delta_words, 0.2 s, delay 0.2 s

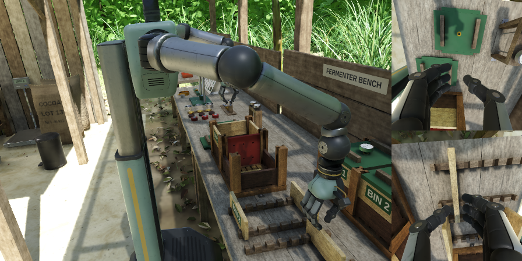R 319 573 657, -6 100 -1, -98 -6 -16, 22, tips 0 -21 145, 23 19 147, 0 19 147, -23 18 147. L 158 471 1609, 0 100 1, 99 0 16, 24, tips 0 22 145, 23 -20 147, 0 -20 147, -23 -20 147. Base. Camera 690, -3 38 93, 100 8 0

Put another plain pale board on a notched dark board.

R down 23 tipaway 0 open 1t500500500i500500500m500500500r500501500 L right 0 close 1t500500500i500499500m500499500r500499500 B500500500
